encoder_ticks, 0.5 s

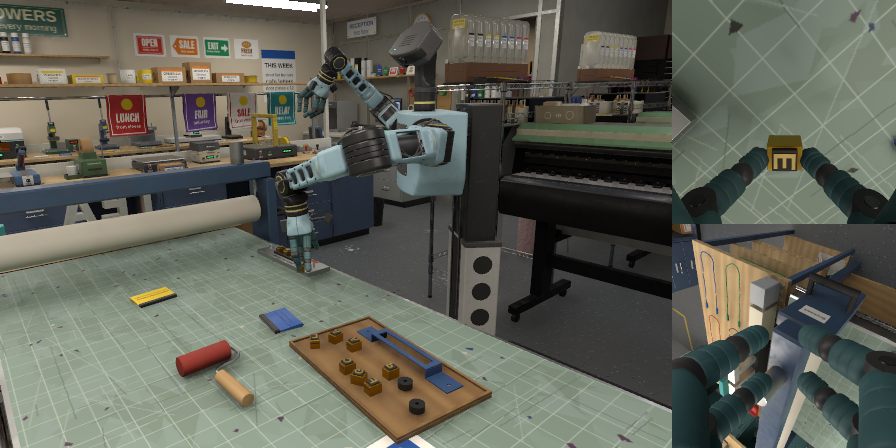R joints 148 80 -102 115 88 -108 -113, 420 -402 455, 52 -24 -82, -63 54 -56, 18, tips 19 -17 131, 19 17 131, -19 17 131, -19 -17 131. L joints 96 55 -113 113 93 -77 -38, 400 221 83, -14 2 -99, 8 100 1, 112, tips 19 92 115, 19 -92 115, -19 -18 132, -19 19 132. Torso joints 720. Base. Camera 318 1440 514, 0 -97 -26, -100 1 -3
3732,2957,887,3362,3046,822,760,18,19,-17,131,19,17,131,-19,17,131,-19,-17,131,3146,2670,760,3329,3101,1167,1611,112,19,92,115,19,-92,115,-19,-18,132,-19,19,132,720,0,0,2048

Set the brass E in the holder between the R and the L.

3734,2955,888,3358,3048,820,758,18,19,-17,131,19,17,132,-19,17,132,-19,-16,130,3110,2336,814,3145,3135,1145,1427,112,19,92,116,19,-92,115,-19,-8,128,-19,8,128,718,0,0,2048
